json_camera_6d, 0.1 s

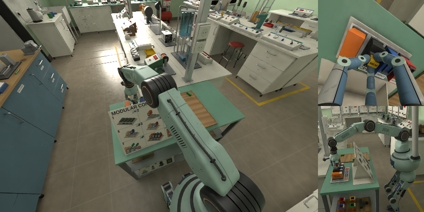R -190 -43 845, 1 62 79, 94 -27 21, 10, tips 0 -10 144, 13 6 145, -12 6 145. Base. Camera 728, 0 -64 -77
{"arm": {"position": [-0.190, -0.043, 0.845], "rotation": [-0.340, -0.738, 0.583, 0.940, -0.270, 0.206], "gripper": 0.010, "thumb": [0.000, -0.010, 0.144], "index": [0.013, 0.006, 0.145], "middle": [-0.012, 0.006, 0.145]}, "base": [0.000, 0.000, 0.000]}

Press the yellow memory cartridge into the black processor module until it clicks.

{"arm": {"position": [-0.190, -0.034, 0.857], "rotation": [-0.340, -0.734, 0.588, 0.941, -0.270, 0.206], "gripper": 0.011, "thumb": [0.000, 0.008, 0.132], "index": [-0.015, -0.008, 0.125], "middle": [0.015, -0.009, 0.125]}, "base": [0.000, 0.000, 0.000]}
